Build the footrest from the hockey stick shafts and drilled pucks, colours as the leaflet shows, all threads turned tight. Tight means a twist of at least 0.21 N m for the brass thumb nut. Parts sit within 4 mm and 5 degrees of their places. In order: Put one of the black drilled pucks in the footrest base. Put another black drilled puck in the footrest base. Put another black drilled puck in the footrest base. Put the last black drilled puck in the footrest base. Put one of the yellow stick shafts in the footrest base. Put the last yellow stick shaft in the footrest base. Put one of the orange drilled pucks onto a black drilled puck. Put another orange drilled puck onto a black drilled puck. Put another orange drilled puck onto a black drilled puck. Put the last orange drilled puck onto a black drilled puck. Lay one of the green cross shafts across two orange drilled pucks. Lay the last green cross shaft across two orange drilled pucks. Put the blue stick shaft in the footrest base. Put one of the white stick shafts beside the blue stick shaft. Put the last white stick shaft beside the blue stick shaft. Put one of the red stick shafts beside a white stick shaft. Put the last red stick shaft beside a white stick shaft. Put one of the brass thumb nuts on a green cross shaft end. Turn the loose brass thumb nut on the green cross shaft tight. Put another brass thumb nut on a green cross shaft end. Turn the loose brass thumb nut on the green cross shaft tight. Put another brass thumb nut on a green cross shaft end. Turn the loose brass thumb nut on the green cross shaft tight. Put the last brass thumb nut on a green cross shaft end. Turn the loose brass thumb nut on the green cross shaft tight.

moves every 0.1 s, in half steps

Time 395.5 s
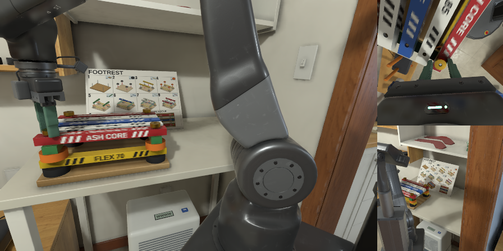C517 R418535354500600500581500441037e496432328

R502500501
R502498501
R503476499
R504448500
R519426495
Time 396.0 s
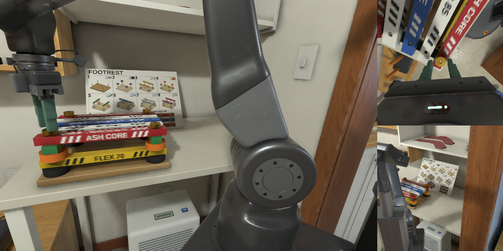C517 R418530354500600500581500441037e498431328

R537418490
R548414486
R548416486
R538432488
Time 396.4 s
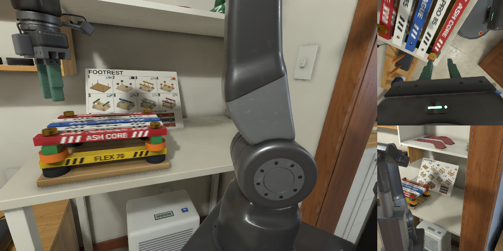C517 R427512351499600500581501441037e513427326

R526454491
R512476497
R504492500
hold
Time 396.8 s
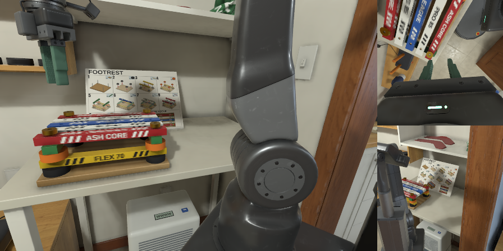C517 R430505350500600500581500441037e518426325

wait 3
R500500500
hold
hold
R503500499
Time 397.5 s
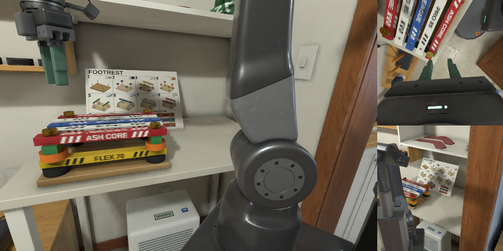C517 R430505350500600500581500441037e517426325

hold
hold
hold
hold
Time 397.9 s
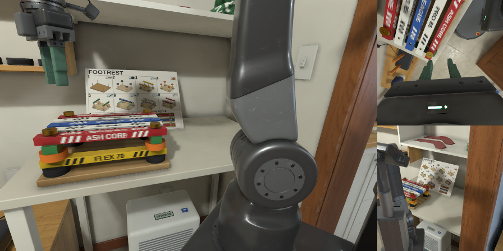C517 R430506350500600500581500441037e517426325

hold
hold
hold
hold
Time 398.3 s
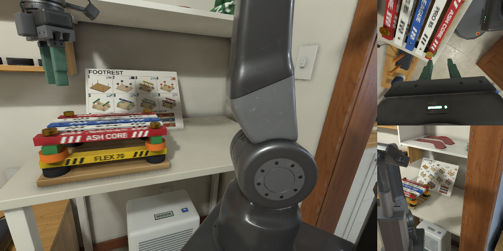C517 R430506350500600500581500441037e517426325

done
